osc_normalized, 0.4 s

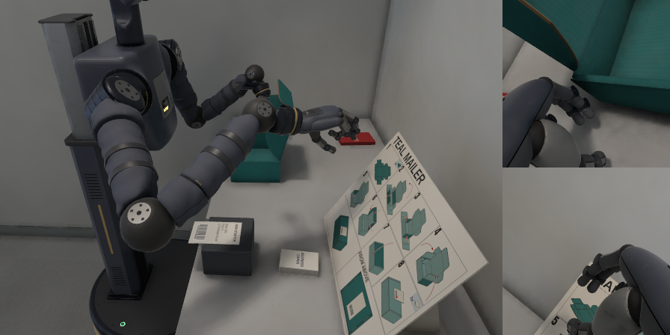R 591 -219 997, 59 16 -79, 76 20 61, 39, tips 15 20 124, 23 74 126, 7 74 126, -10 40 66, -21 39 60. L 430 269 793, 0 -1 -100, -71 71 0, 40, tips 15 -19 124, 23 -74 125, 6 -75 125, -10 -40 66, -22 -39 59. Base. Camera 418 -996 1380, -4 86 -51, 100 4 -1

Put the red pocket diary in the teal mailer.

[0.001, 0.001, -0.041, 0.000, 0.000, 0.000, 0.18, 0.000, 0.000, 0.000, 0.000, 0.000, 0.000, 0.000, 0.000, 0.000, 0.000, 0.000, 0.000, 0.000, 0.000, 0.000, 0.001, -0.001, -0.035, 0.000, 0.000, 0.000, 0.16, 0.000, 0.000, 0.000, 0.000, 0.000, 0.000, 0.000, 0.000, 0.000, 0.000, 0.000, 0.000, 0.000, 0.000, 0.000, 0.000, 0.000, 0.000]
